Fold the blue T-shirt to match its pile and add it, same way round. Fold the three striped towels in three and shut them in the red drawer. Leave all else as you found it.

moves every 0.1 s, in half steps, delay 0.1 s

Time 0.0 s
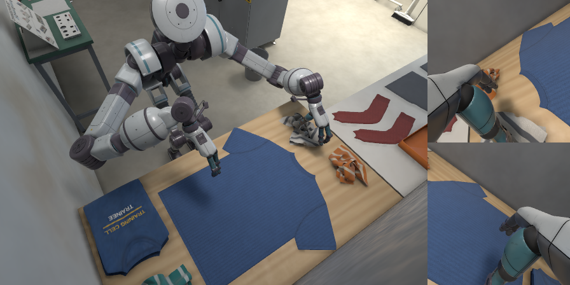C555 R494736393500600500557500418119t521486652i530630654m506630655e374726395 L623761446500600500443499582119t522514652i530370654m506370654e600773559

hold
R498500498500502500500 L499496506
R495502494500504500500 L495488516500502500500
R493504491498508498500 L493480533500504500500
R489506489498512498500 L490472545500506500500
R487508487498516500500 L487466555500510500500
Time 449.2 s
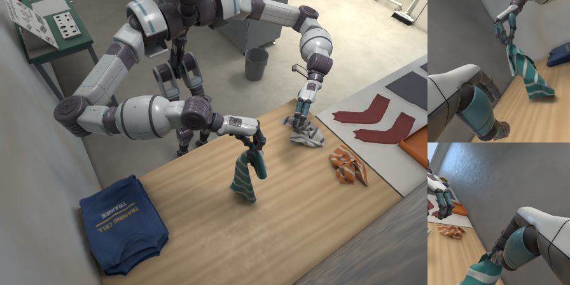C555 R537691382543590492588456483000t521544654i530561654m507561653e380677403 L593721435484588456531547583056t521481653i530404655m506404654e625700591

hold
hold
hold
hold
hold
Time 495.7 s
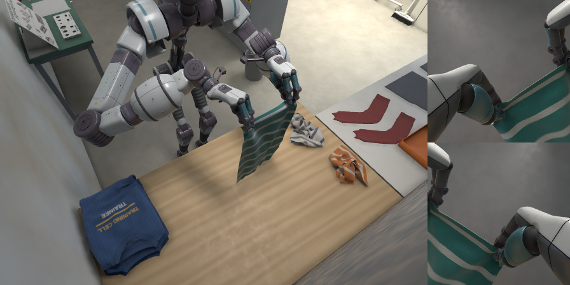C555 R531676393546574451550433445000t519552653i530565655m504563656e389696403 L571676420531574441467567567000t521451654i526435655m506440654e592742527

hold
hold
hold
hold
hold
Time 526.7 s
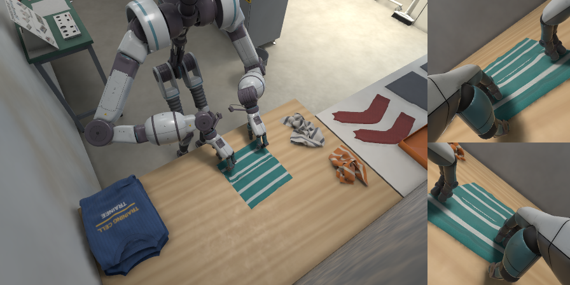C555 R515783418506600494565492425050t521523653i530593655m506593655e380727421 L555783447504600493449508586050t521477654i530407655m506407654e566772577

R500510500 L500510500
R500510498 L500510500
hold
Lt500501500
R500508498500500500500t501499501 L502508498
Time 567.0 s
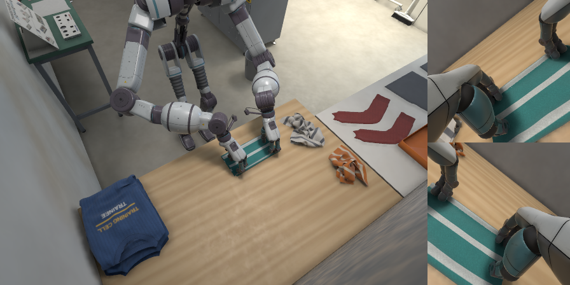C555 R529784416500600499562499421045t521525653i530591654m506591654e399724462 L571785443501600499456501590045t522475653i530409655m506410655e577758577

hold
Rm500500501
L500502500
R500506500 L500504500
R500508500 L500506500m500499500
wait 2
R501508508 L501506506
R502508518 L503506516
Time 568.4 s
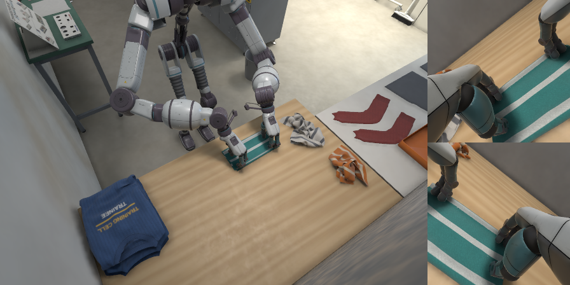C555 R530784425501600499562498421045t521526653i530591654m506591655e398725463 L572785452501600499456501590044t521473653i530409655m506409654e579760584

R505508554t501499500m501499500 L507506552500502502500
R505508554 L507506552m499501500
R507508556 L507506552t499503500
R507508556e505512506 L507506552
R507508554t501498500e505510506 L509506551t500503501
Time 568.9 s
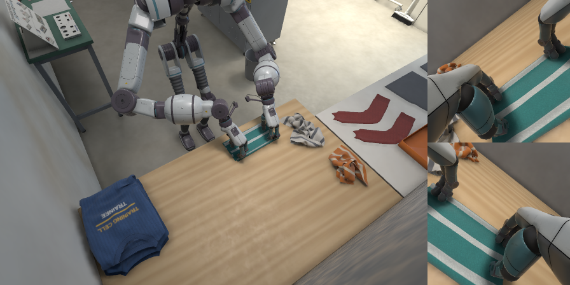C555 R531784438501600499562498421044t521526653i530591654m506590654e398728466 L573785465500600499457501590045t521475653i530409655m506409654e582761597

R507508554e507512505 L509506551
R507508556t501498501m499500500e507516507 L507506552
R505508556502502502500e509516509 L507508552
R505508554m499501500e509516509 L507508552
R507508550e509516509 L506508548m500499500
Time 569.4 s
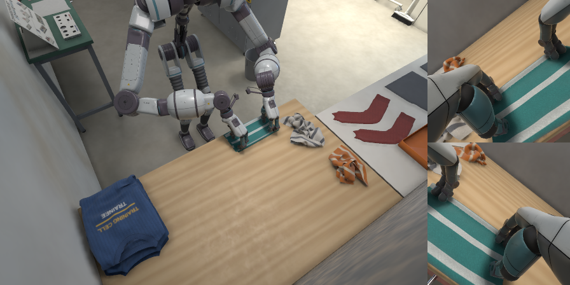C555 R533784452501600499561499421045t521526653i530591654m505590654e400731467 L575784478500600499456501590045t522475653i530409655m506410654e585761610

R506508546500500500500t501498500e507516507 L506508544
R505508536m501500500 L505508534
R502508526 L504508524t499503500
R501508514 L503508514500502500500
Rt502497500
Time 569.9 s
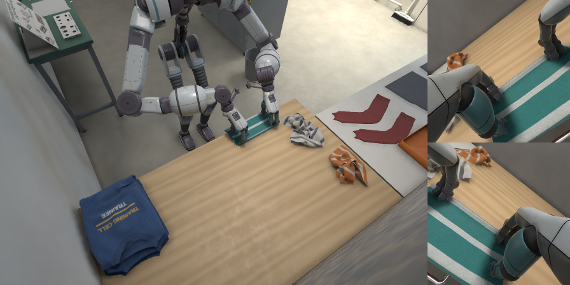C555 R534784461501600499561499421045t521526653i530591654m506591654e402734469 L576784487500600499457501590045t522475653i530409655m506409654e587760620

hold
Rm500500501
Rt501498501 Lm500501500
Rt500499500 Lt498502500
Rt500505500i500497500m500499500 L500506500t499500500i500502500m500502500
R498500504500500500500t500508499i500495499m500498499 L500496502498498500500t500496500i500505500m500505500
R496488504498500498500t500507499 L500484504494496499500
R494472505496500496500t500503500i500498500m500498500 L499468506490494499500t500496500i500505500m500505500e501496514
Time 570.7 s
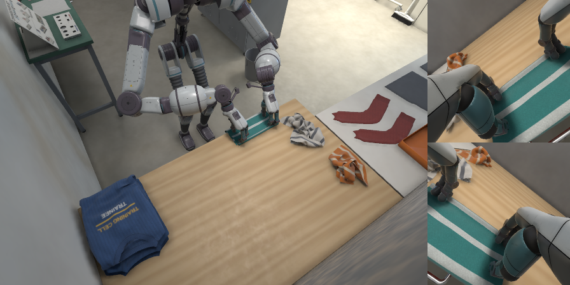C555 R534784461501600499561499421041t521528653i530588654m506590654e402735469 L576784488500600499457501590043t521474653i530411655m506411654e588760621

R493458509493500495500t500495501i500504501m500501501 L497456510486492499500t500496500i500504500m500504500e500496518
R489452511491500493500m500502501 L494454517482490498500e493502531
R487456513489498493500 L490466525478490498500t500496499i500503499e484508550
R483462514489498493500t500498500 L487480533474494500500t501486497i500509498m500505499e483504574
R481470514491498493500 L484494544472502503500t500499500i500499500m500499500
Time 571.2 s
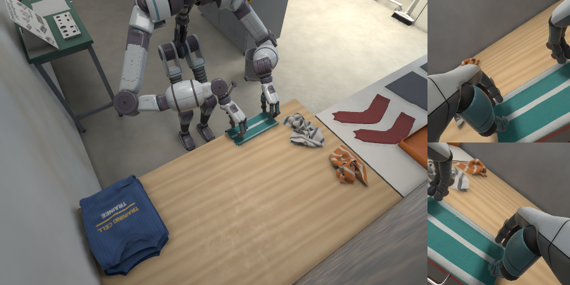C555 R532774463506599492561490421044t522526653i530590655m506590655e398732468 L575774490502599485450514585031t522468653i530417654m506417654e586760628

R479476514493496495500 L479500552472506503500t500497500i500502500m500501500
R475480514493496495500 L477500556470506503500t499506502i500495502m500497501
R475482512493496495500 L473502559470506503500i500497501
R475484512493496495500 L471504559470506503500m500499500
R479486512493496495500 L473504553470506503500
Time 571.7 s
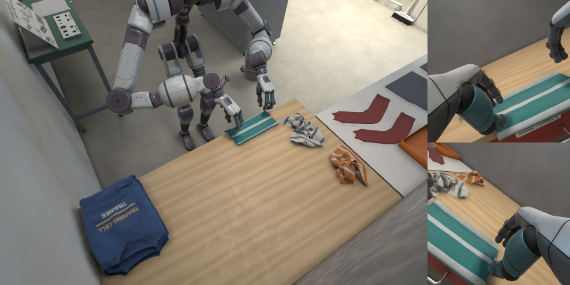C555 R526767467513598485562481424045t521526653i530590655m506591655e389731469 L570772503499592460452535581028t521466653i530418655m506417655e580758656

R481490510494496497500e472488503 L474510547470506503500t500501500
R483490510496496496500 L476520542470510503500
R487490507498496498500 L476532540472512503500
R487492507500496498500 L478546540472512503500
R488492505498496498500 L479554538472510503500
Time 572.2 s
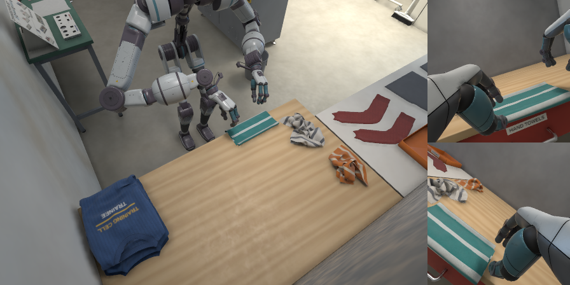C555 R521763469517597481564475428045t521526653i530590655m506591655e382728470 L563775514494578438457554572030t521467653i530416655m506417654e564754681

R488494505498494498500 L481560532474510502500
R488494505 L484564526474512502500
R488494505500496500500 L490568517476512502500
R490494505500494500500 L497566508478510502500
R492494505498494500500 L499564494482510504500
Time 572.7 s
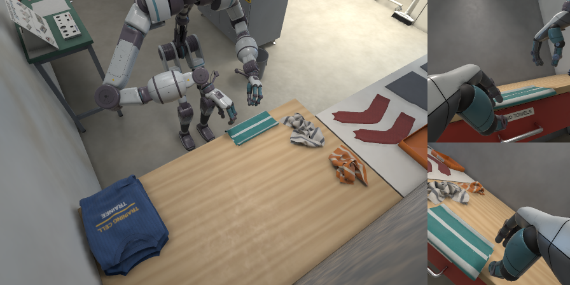C555 R518761471519596481567473431045t521526653i530590655m506591655e378726471 L558789521485561422463570562030t521467653i530416655m506417654e544757689

R492496505500494500500 L498562482486508501500
R492498505500494500500 L499560472490506501500
R492498501500494500500 L499556468492506501500e493534450
R494498501 L501548466494506501500
R496498500500496500500 L501542468494504501500
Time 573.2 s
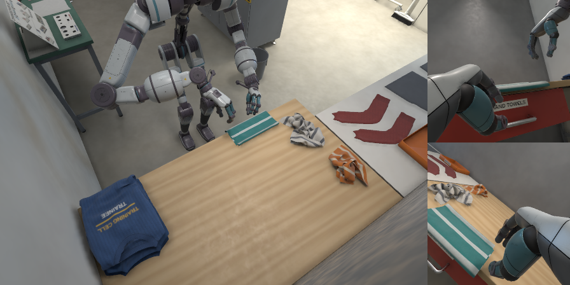C555 R516760472520596481571472435045t521526653i530590655m506591655e374723471 L558805516479550416467577554030t521467653i530416655m506417654e539765679

R498500502 L504532474496504500500
R498500502 L504522480498502500500
L503510490
L500504496
hold
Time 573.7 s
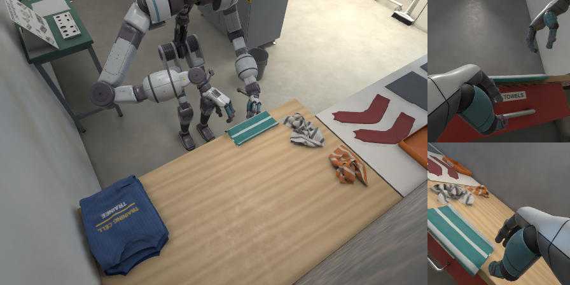C555 R516760472520596481572472436045t521526653i530590655m506591655e372722471 L558812510477547415468579552030t521467653i530416655m506417654e539770670

hold
L498502496
L495504492
L493506487
L490508483
L490510481
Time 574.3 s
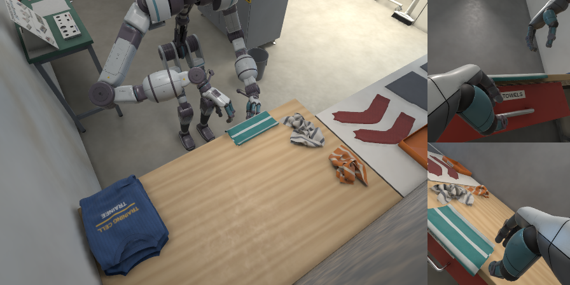C555 R516760472520596481572472436045t521526653i530590655m506591655e372722471 L557813508477547415468579553030t521467653i530416655m506417654e539771669

L492512479
L492512477
L492512475
L492512477
L496510480
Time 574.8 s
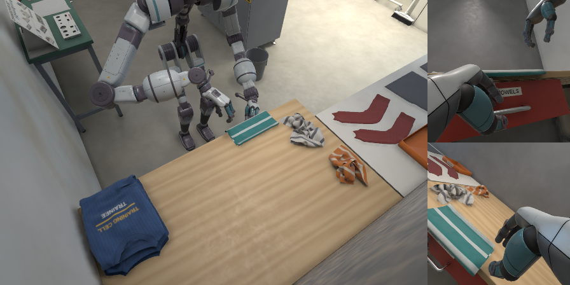C555 R516760472520596481572472436045t521526653i530590655m506591655e372722471 L555816502477547415468579552030t521467653i530416655m506417654e538774663

L497508486
L497506490
L499504494
hold
L500500500
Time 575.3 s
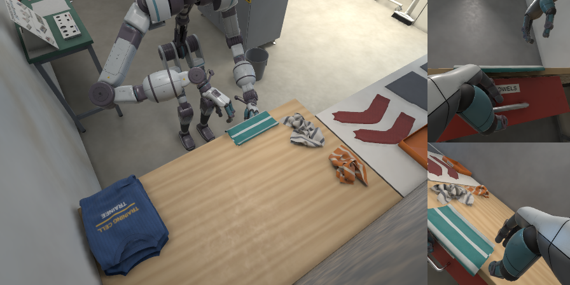C555 R516760472520596481572472436045t521526653i530590655m506591655e372722471 L554818499477547415468579553030t521467653i530416655m506417654e537775660

hold
Lt500498500i500503500m500501500
Lt500495500i500506500m500505500
Lt500495500i500506500
Lt500495500i500506500m500505500
Lt500495500i500506500m500505500
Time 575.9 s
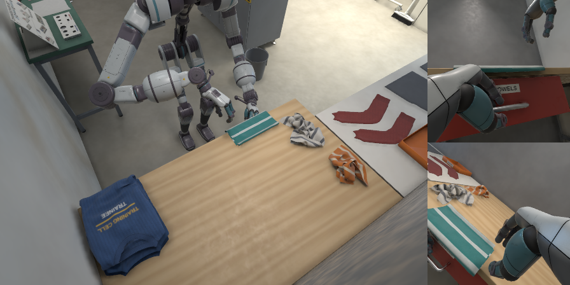C555 R516760472520596481572472436045t521526653i530590655m506591655e372722471 L554818499477547415468579553021t521463653i530422655m506421654e537775660

Lt500496500i500506500m500505500
Lt500495500i500507500m500505500
Lt500495500i500502499m500505500
Lt500495500i500501499m500505500
Lt500500499m500505500
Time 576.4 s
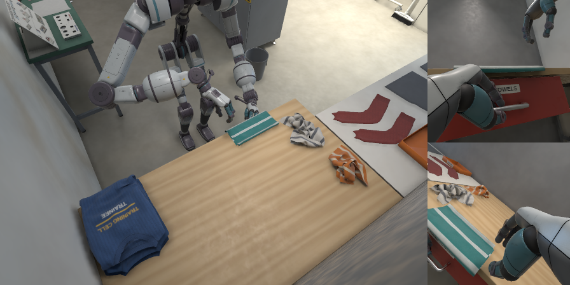C555 R516760472520596481572472436045t521526653i530590655m506591655e372722471 L554818499477547415468579553008t522456654i530427655m506429655e537775660

Lt500501500m500505500
Lt500493498i500506498m500501499
Lt501482494i500512496m500503497
Lt502478493i500514495m501505496
Lt502480493i499514495m501506497
Lt502479492i499516494m501507497
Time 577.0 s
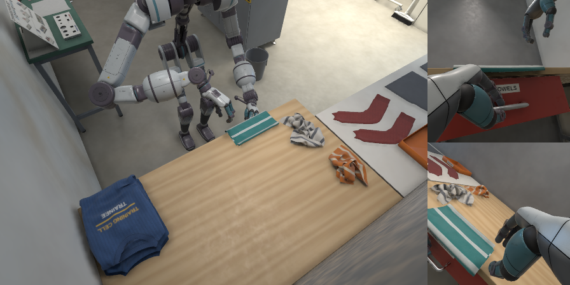C555 R516760472520596481572472436045t521526653i530590655m506591655e372722471 L554818498477547415468579553004t522454653i530428655m506432654e537775660

Lt503476491i499518493m500508496
Lt503474490i499519493
Li499519492
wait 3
L497500506
L493500513
L488500521
L484498528
L479498534
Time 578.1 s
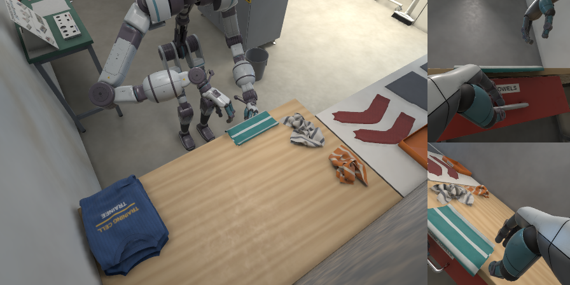C555 R516760472520596481572473436045t521526653i530590655m506591655e372722471 L553818500477547415467579552003t521453653i531428655m505432654e536775661

L479498536
L479498536
L479498534
L479500536
L479500536
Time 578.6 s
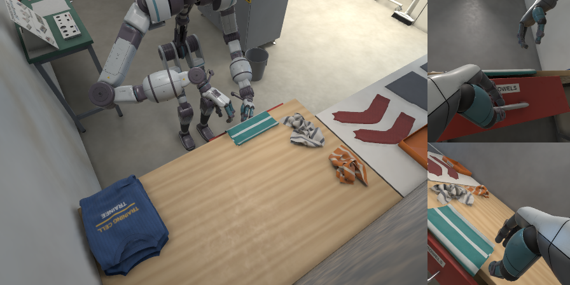C555 R516760472520596481572472436045t521526653i530590655m506591655e372722471 L548818508477547415467579553003t521453653i531428655m505432654e532773668

L479500536
L479498536
L479500536
L479500536e476488528
L479500536e476488528
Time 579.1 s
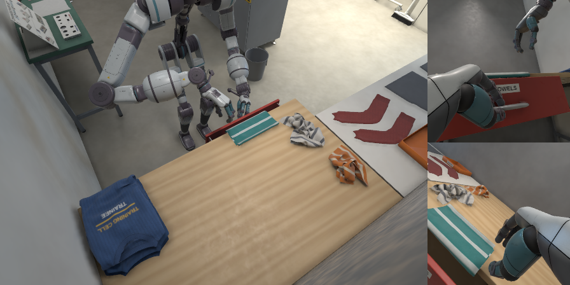C555 R516760472520596481572473436045t521526653i530590655m506591655e372722471 L543818517477547415467579553003t522453653i531428655m505432654e527770676

L479498536e480486528
L479500536e482484528
L479500534e482484526
L481500534e482486526
L483500530e486486521
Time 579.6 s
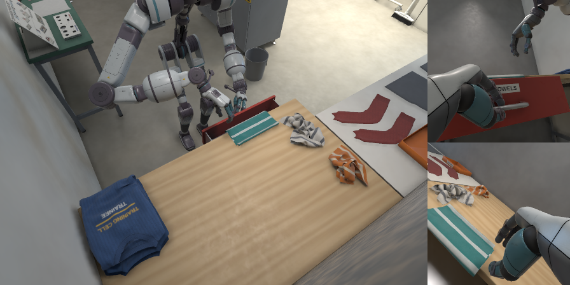C555 R516760472520596481572472436045t521526653i530590655m506591655e372722471 L537818525477547415468579553003t522453653i531428655m505432654e522766682

L486500523e490488517
L490498517e493492513
L495500511e495496509
hold
hold
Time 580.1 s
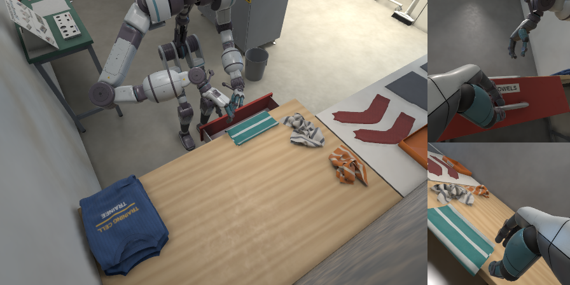C555 R516760472520596481572473436045t521526653i530590655m506591655e372723471 L534818530477547415468579553003t522453653i531428655m505432654e519764686

hold
L497500506
L495500511
L491500515
L490498519
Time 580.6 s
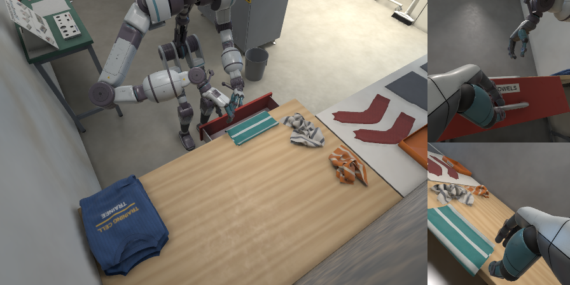C555 R516760472520596481572473436045t521526653i530590655m506591655e372722471 L534818531477547415468579553003t522453653i531428655m505432654e518764687

L486498523
L486500525
L484500526
L486500525
L484500526
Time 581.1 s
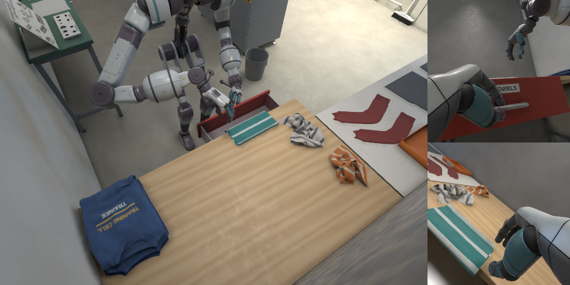C555 R516760472520596481572472436045t521526653i530590655m506591655e372722471 L530818537477547415468579553003t522453653i531428655m505432654e516761691

L484500526t504474489i498520492m501507497
L484500526
L486500525
L486500525
L486500525
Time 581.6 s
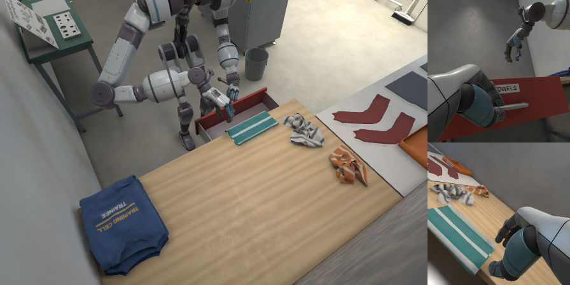C555 R516760472520596481572472436045t521526653i530590655m506591655e372722471 L527818542477547415468579553003t521453653i528427655m506431654e512758695

L486500525
L488500523
L492500517500500500500
L493500513
L497500508
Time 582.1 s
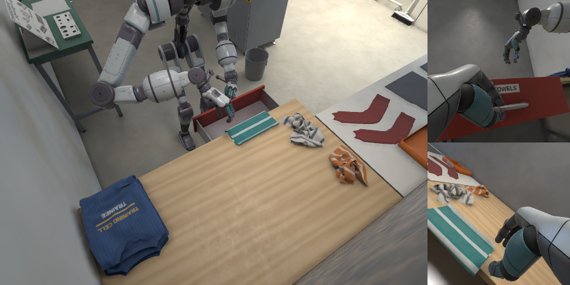C555 R516760472520596481572472436045t521526653i530590655m506591655e372722471 L523818548477547415468579552003t521453653i528427655m506431654e510755698

hold
hold
L498500504
L497500506
L495500511
L495500513
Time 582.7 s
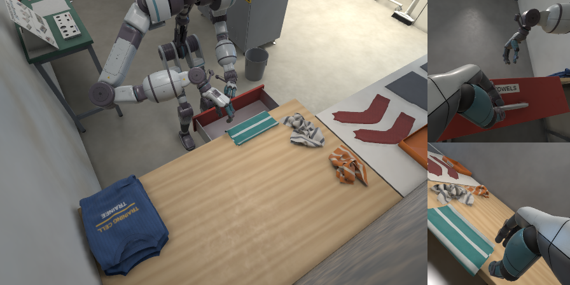C555 R516760472520596481572472436045t521526653i530590655m506591655e372722471 L523818549477547415468579552003t521453653i528427655m506431654e509754699

L493500513
L493500513
L493500515
L493500515
L492500517
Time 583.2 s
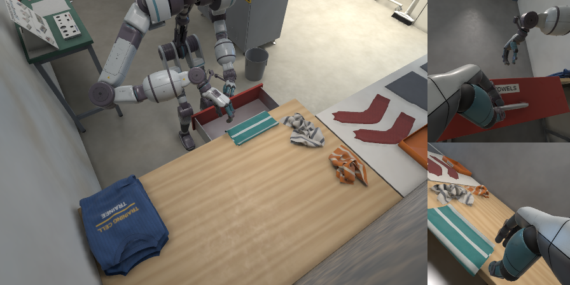C555 R516760472520596481572472436045t521526653i530590655m506591655e372722471 L521818552477547415468579552003t521453653i528427655m506431654e508752700

L492500517
L493500515e487492507
L493500513
L493500513
L493500515
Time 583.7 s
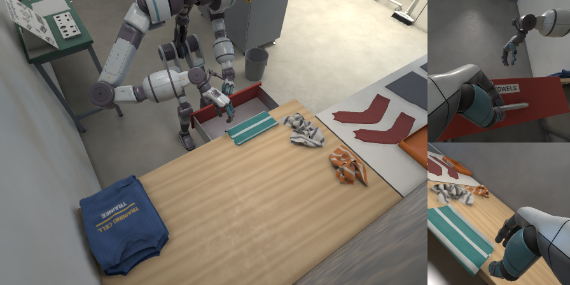C555 R516760472520596481572472436045t521526653i530590655m506591655e372722471 L519818555477547415468579552003t521453653i528427655m506431654e506751702

L495500513
L497500508
hold
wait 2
L498500504
L497500506
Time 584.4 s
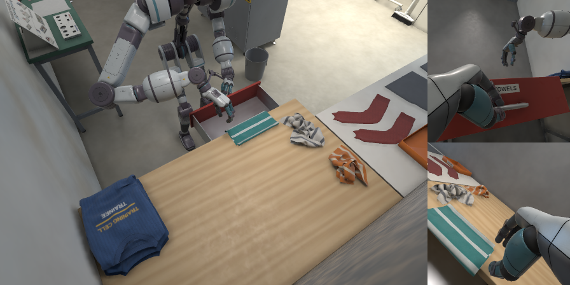C555 R516760472520596481572472436045t521526653i530590655m506591655e372722471 L518818557477547415468579552003t521453653i528427655m506431654e505749703

L497500510
L495500511
L493500513t503475490
L493500515
L493500515
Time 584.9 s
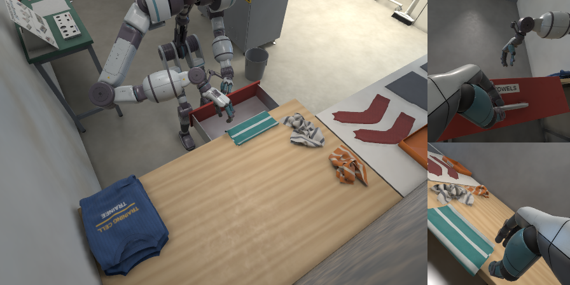C555 R516760472520596481572472436045t521526653i530590655m506591655e372722471 L517818559477547415468579552003t521453653i528427655m506431655e504748704

L493500513
L495500511
L497500508
hold
hold
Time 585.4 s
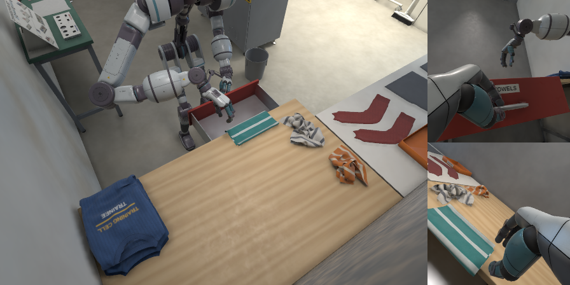C555 R516760472520596481572472436045t521526653i530590655m506591655e372722471 L515818561477547415468579552003t521453653i528427655m506431655e503747706

hold
L500500504
L499500506
L497500510
L495500513
L493500513
L493500515
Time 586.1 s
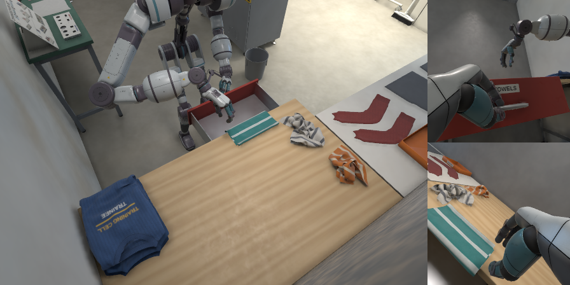C555 R516760472520596481572472436045t521526653i530590655m506591655e372722471 L515818562477547415468579553003t521453653i528427655m506431655e502746706

L493500515i501521491m501507497
L495500513
L495500511
L497500508
hold
